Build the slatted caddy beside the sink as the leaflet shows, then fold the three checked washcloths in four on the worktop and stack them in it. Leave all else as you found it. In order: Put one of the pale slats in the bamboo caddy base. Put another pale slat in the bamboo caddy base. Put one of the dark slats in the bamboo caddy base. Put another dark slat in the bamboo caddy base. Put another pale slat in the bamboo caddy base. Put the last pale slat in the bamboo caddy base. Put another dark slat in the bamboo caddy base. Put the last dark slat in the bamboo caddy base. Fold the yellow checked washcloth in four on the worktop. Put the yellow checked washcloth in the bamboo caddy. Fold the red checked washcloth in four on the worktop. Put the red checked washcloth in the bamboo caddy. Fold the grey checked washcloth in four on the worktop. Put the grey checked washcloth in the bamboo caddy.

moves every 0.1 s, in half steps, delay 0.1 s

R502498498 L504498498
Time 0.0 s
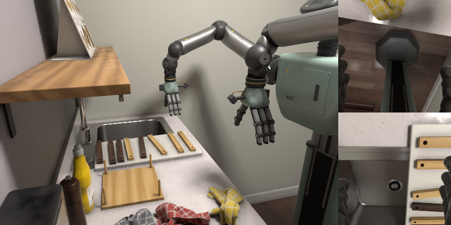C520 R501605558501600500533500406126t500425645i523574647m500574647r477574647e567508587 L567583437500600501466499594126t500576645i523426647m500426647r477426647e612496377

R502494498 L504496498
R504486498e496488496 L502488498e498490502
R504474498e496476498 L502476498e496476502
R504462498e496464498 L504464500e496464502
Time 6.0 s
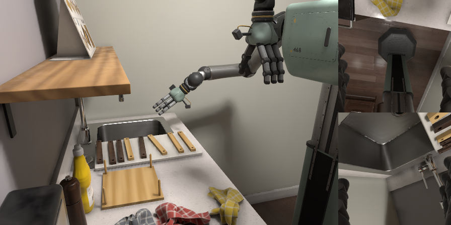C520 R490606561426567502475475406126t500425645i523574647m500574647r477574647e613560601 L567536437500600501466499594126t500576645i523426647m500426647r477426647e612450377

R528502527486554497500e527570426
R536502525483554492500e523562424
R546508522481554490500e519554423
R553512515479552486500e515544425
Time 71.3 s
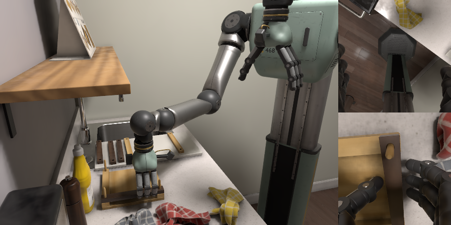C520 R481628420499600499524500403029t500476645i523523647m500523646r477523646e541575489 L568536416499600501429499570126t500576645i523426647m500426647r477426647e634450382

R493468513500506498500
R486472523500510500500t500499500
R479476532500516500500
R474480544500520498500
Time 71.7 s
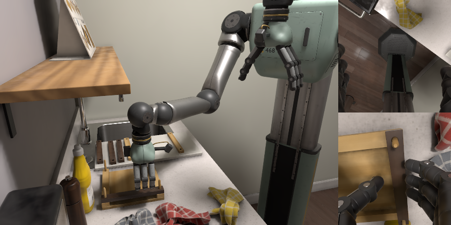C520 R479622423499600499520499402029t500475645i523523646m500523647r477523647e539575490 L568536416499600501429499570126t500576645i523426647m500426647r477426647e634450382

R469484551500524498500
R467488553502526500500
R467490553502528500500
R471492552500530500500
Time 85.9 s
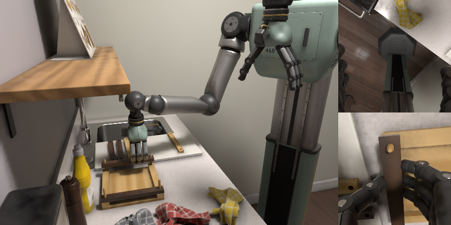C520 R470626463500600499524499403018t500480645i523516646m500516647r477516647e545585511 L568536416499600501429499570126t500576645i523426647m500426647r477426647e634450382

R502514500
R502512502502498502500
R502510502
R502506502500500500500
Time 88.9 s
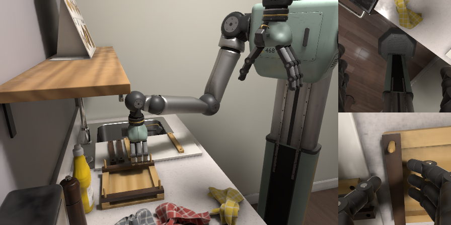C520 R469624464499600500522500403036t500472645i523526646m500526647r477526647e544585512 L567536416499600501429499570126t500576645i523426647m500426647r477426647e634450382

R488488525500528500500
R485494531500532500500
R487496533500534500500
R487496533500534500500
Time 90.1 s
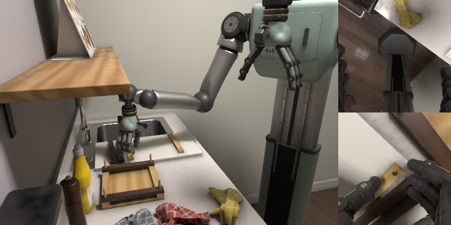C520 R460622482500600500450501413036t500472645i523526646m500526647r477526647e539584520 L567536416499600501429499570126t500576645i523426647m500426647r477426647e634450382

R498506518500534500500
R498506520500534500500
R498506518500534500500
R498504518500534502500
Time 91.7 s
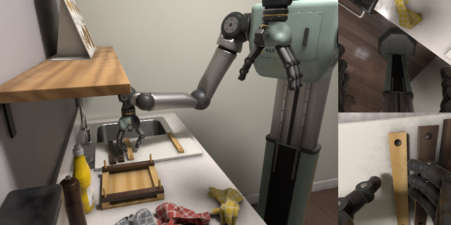C520 R457627494500600501404500473036t500472645i523526646m500526647r477526647e537583526 L567536416499600501429499570126t500576645i523426647m500426647r477426647e634450382

R502506498
R502508500498500500500
R502510500
R504510500
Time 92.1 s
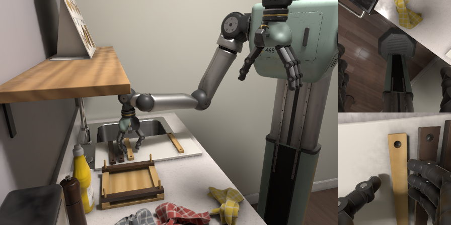C520 R457629494500600500404500472036t500472645i523526646m500526647r477526647e537583525 L567536416499600501429499570126t500576645i523426647m500426647r477426647e634450382

R508508501
R510506503
R510504503
R510504503
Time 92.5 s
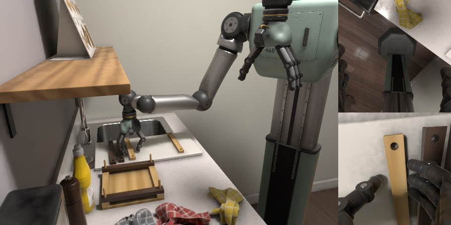C520 R458631494500600500404500472036t500472645i523526646m500526647r477526647e538584524 L567536416499600501429499570126t500576645i523426647m500426647r477426647e634450382

R510504501
R508502501
R506500501
R504500502
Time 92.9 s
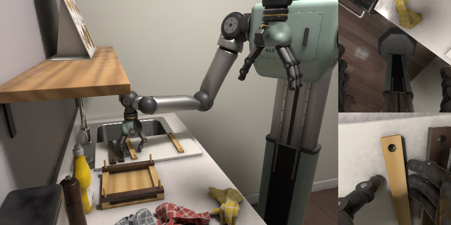C520 R459632494500600500404500472036t500472645i523526646m500526647r477526647e540585525 L567536416499600501429499570126t500576645i523426647m500426647r477426647e634450382

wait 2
R504498500
Rt500501500i500499500m500498500r500497500
Rt500505500i500496500m500495500r500494500
Rm500495500
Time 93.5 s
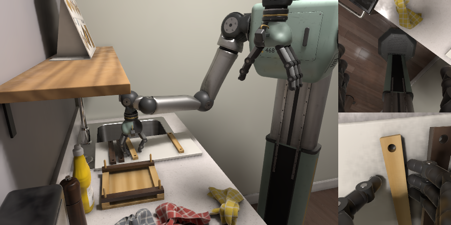C520 R460632494500600500404500472035t500472645i523525646m500525647r477525647e540585525 L567536416499600501429499570126t500576645i523426647m500426647r477426647e634450382

Rt500505500i500496500m500495500r500494500
Rt500505500i500496500m500495500r500494500
Rt500505500i500496500m500495500r500494500
Rt500499500i500496500m500495500r500499499
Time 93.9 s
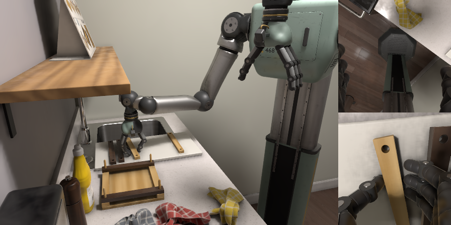C520 R460632494500600500404500472023t500478645i523520646m500519647r477519647e540585525 L567536416499600501429499570126t500576645i523426647m500426647r477426647e634450382

Ri500496500m500494500
Ri500496500m500500499
Ri500496500
Rt500501500i500496500
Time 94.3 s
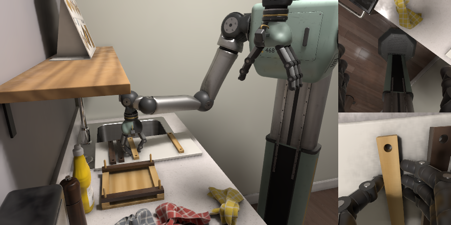C520 R460632494500600500404500472022t500476645i523516646m500516647r477518646e540585525 L567536416499600501429499570126t500576645i523426647m500426647r477426647e634450382

Rt500505499i500498500m500497500r500499500
Rt500516495i500494498m500491498r500493498
Rt500525489i500488495m500486495r500488496
Rt500527487i500486493m500485494r500486495
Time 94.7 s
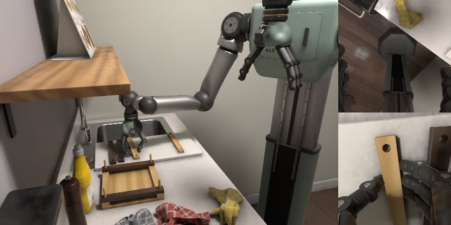C520 R460632494500600500404500472019t500479645i523515647m500516646r477517646e540585525 L567536416499600501429499570126t500576645i523426647m500426647r477426647e634450382

Ri500484494m500484494r500485495
hold
hold
R502494500m500484494
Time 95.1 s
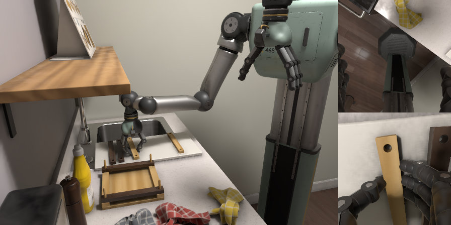C520 R460632494500600500404500472018t500480644i523514647m500515646r477517646e540585525 L567536416499600501429499570126t500576645i523426647m500426647r477426647e634450382

R502490500
R502484500
R504480500
R508474501500500502500
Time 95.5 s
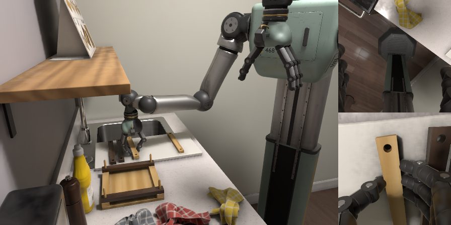C520 R460631494500600500404500472018t500480644i523514647m500515646r477517646e540585525 L567536416499600501429499570126t500576645i523426647m500426647r477426647e634450382

R516468499500502502500
R526466498500506504500
R537466495499506506500
R547466492499506506500
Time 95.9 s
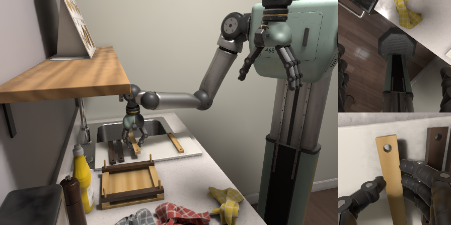C520 R463624494498600500403498475018t500480644i523514647m500515646r477517646e541585532 L567536416500600501429499570126t500576645i523426647m500426647r477426647e634450382

R553468487497508506500e511502539
R552474479497508506500
R551480468500506504500
R548484460500502502500
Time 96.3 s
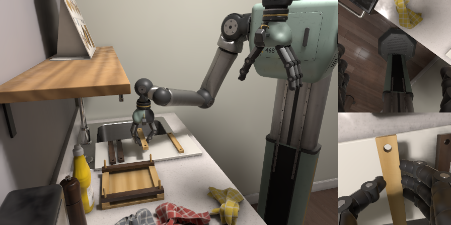C520 R473619491493600499402493479018t500480644i523514647m500515646r477517646e544586538 L567536416499600501429499570126t500576645i523426647m500426647r477426647e634450382

R544490454498500500500
R540492451498500500500
R539492449
R535494445
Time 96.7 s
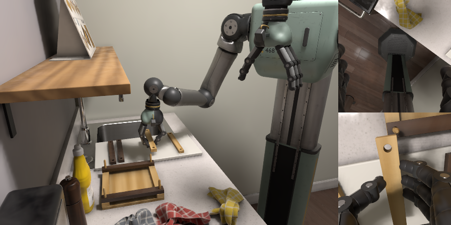C520 R482616481492600498402492481018t500480644i523514647m500515646r477517646e544586540 L567536416499600501429499570126t500576645i523426647m500426647r477426647e634450382

R529496444
R523498440
R520498437498500498500
R516498437t500525489i500484493m500483493
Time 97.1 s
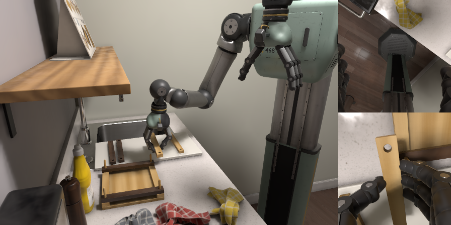C520 R488616469492600498402492481018t500480644i523514647m500515646r477517646e542585535 L567536416499600500429499570126t500576645i523426647m500426647r477426647e634450382

R516500437500500498500
R518500437
R518500437500500498500
R516500437500500496500
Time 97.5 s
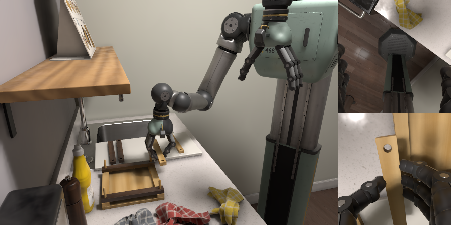C520 R491616453494600499402494481018t500480644i523514646m500515646r477516646e539584522 L567537416499600501429499570126t500576645i523426647m500426647r477426647e634450382

R516500437
R515498445
R512498455500500500500
R509498469
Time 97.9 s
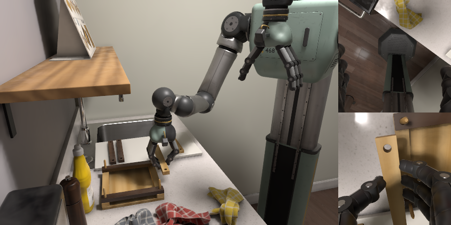C520 R494617442496600499402495481018t500480644i523514646m500515646r477516646e539583514 L567537416499600501429499570126t500576645i523426647m500426647r477426647e634450382

R506498480
R505498490
hold
R502498502
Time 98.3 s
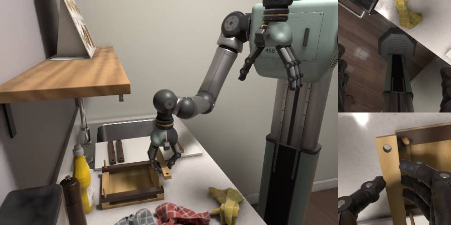C520 R495617436496600499402496481018t500480644i523514646m500515646r477516646e539582509 L568536416499600501429499570126t500576645i523426647m500426647r477426647e634450382

hold
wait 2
R500498502500500498500
R496498500
R492498499500500498500
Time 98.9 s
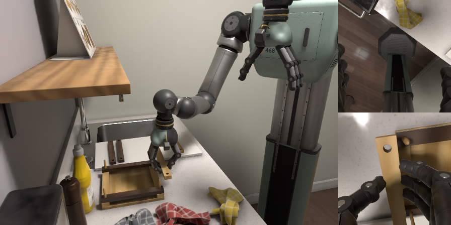C520 R495617437496600499402496481018t500480644i523514646m500515646r477516646e539582509 L568536416499600501429499570126t500576645i523426647m500426647r477426647e634450382

R488498499500500498500
R484498499500500498500
R484498497500498496500
R484498497
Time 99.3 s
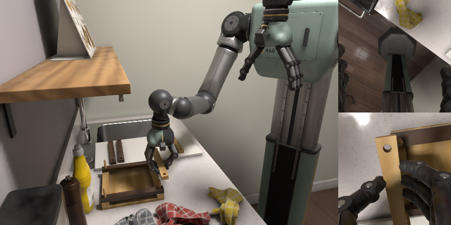C520 R492617436498600499402498481018t500480644i523514646m500515646r477516646e539581507 L568536416499600501429499570126t500576645i523426647m500426647r477426647e634450382

R486498499500500498500
R492498501
R494496499
hold
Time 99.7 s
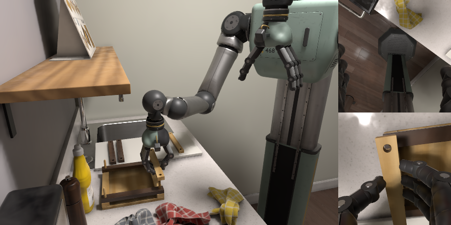C520 R489617435500600500402500480018t500480644i523514646m500515646r477516646e538580504 L567537416499600501429499570126t500576645i523426647m500426647r477426647e634450382

hold
hold
R502500502
R502502502
R502504502t500524490i500484493r500485494
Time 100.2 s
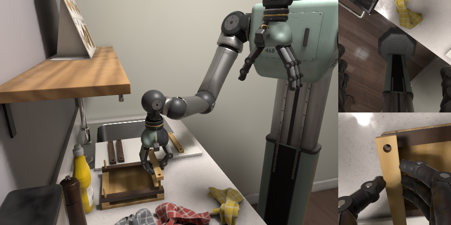C520 R489617435500600500402500480018t500480644i523514646m500515646r477516646e538580504 L568536416499600501429499570126t500576645i523426647m500426647r477426647e634450382

R504504502
R504506500
R502508500
R502510502502500500500
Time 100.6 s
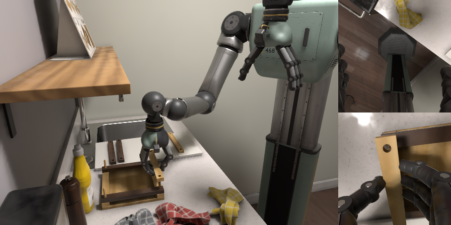C520 R489619435500600500402500480018t500479644i523514646m500515646r477516646e539580504 L568536416499600501429499570126t500576645i523426647m500426647r477426647e634450382

R502510502
R502508502
R504508502
R504508502
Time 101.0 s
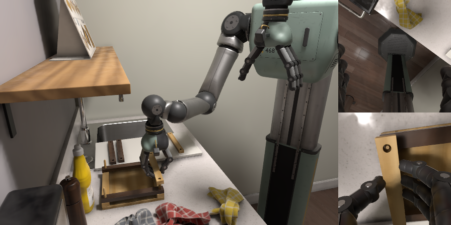C520 R489621435500600500402500480018t500479644i523514646m500515646r477516646e539581503 L567537416499600501429499570126t500576645i523426647m500426647r477426647e634450382

R504506502
R504504502
R504504502
hold
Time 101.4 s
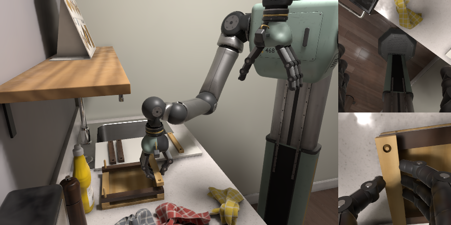C520 R489623435500600500402500480018t500479644i523514646m500515646r477516646e540581503 L567536416499600501429499570126t500576645i523426647m500426647r477426647e634450382

hold
hold
R502500502
R502504502
R504506502
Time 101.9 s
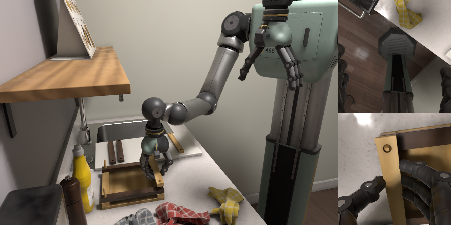C520 R489623435500600500402500480018t500479644i523514646m500515646r477516646e540581503 L567536416499600501429499570126t500576645i523426647m500426647r477426647e634450382

R504510502
R504512502
R504512500
R504508500
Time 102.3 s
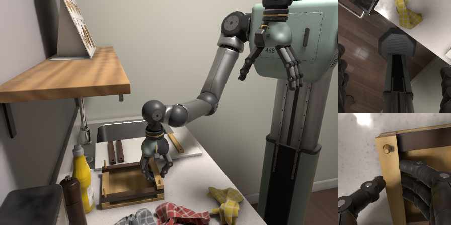C520 R489626435500600500402500480018t500479644i523514646m500515646r477516646e541581503 L567536416499600501429499570126t500576645i523426647m500426647r477426647e634450382

R504504502
R504502502
hold
hold
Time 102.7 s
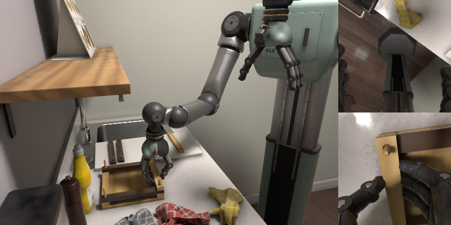C520 R489627435500600500402500480018t500479644i523514646m500515646r477516646e542582503 L568536416499600501429499570126t500576645i523426647m500426647r477426647e634450382

Rt500513496i500492497m500491497r500493498
Rt500501500i500499500m500499500r500499500
Rt500499500i500501500m500501500r500501500
hold
Rt500500499i500501500m500501500r500501500
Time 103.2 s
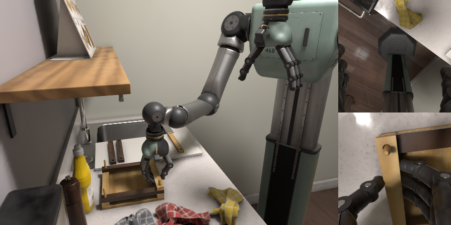C520 R489627435500600500402500480021t500477645i523515647m500516647r477517646e542582503 L568536416499600501429499570126t500576645i523426647m500426647r477426647e634450382

Rt500499500
Rt500495500i500505500m500505500r500505500
Rt500492500i500511500m500510500r500509500
Rt500494500
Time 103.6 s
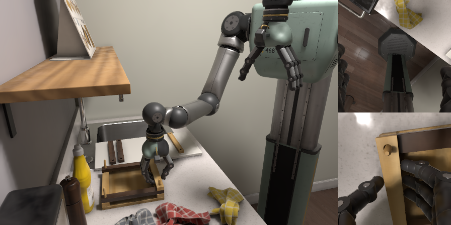C520 R489627435500600500402500480027t500475645i523518647m500519647r477521646e542582503 L568536416499600501429499570126t500576645i523426647m500426647r477426647e634450382

R500498500498502500500t500498500i500506500m500505500r500504500
Rt500501500
R502498502500500500500
hold
hold
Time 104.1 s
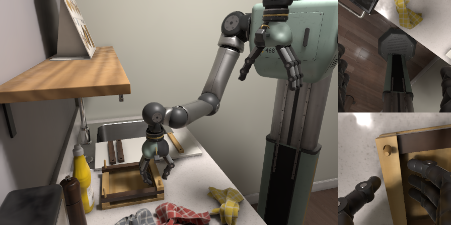C520 R489627435500600500402500481037t500472645i523526647m500526647r477526647e542582502 L568536416499600501429499570126t500576645i523426647m500426647r477426647e634450382

hold
R500494502
R500490502
R502482500
R504478502
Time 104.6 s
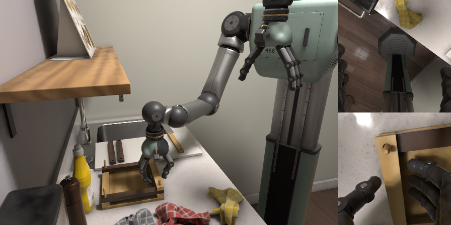C520 R489626435500600500402500481036t500472645i523526647m500526647r477526647e542582503 L568536416499600501429499570126t500576645i523426647m500426647r477426647e634450382

R505476507
R509476513500500502500
R516480525
R523486538500500504500
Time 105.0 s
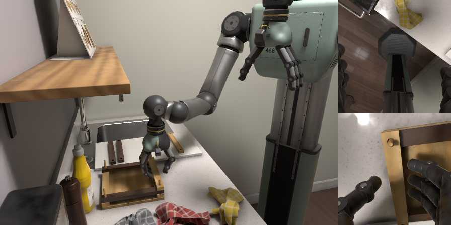C520 R490621437499600500402499481036t500472645i523526647m500526647r477526647e540582505 L568537416499600501429499570126t500576645i523426647m500426647r477426647e634450382

R528492549499500506500
R533494555499500506500
R535498557500500504500e506510565
R533500559500500504500
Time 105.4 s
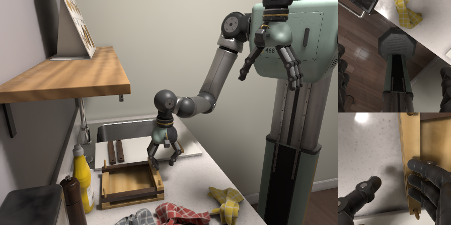C520 R496620447495600499402495481036t500472645i523526647m500526647r477526647e541585517 L568536416499600501429499570126t500576645i523426647m500426647r477426647e634450382

R529500559500498504500
R525502560
R518504564500498500500
R516506564502496498500
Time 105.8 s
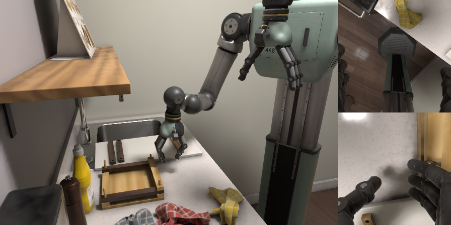C520 R501620460493600498402493480036t500472645i523526647m500526647r477526647e544586532 L567536416499600501429499570126t500576645i523426647m500426647r477426647e634450382

R514508564502496498500
R514510564502496498500
R514508564502496498500
R512508565502496498500
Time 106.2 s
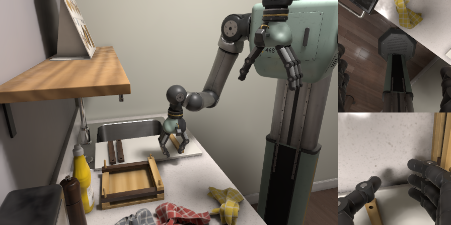C520 R505622476494600499403494476036t500472645i523526647m500526647r477526647e552587546 L567536416499600501429499570126t500576645i523426647m500426647r477426647e634450382

R512508565500496498500e526496542
R514508564500496498500e529494541
R514508566502496496500
R512508565
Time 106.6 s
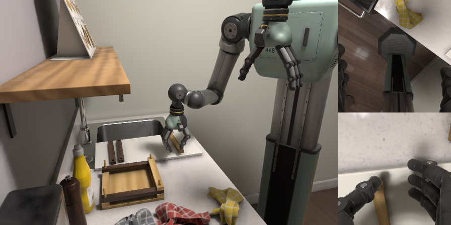C520 R507624490496600500404496473036t500472645i523526647m500526647r477526647e559586556 L567536416499600501429499570126t500576645i523426647m500426647r477426647e634450382

R510510563500498496500
R509510561
R507508557502500498500
R506504549502500498500
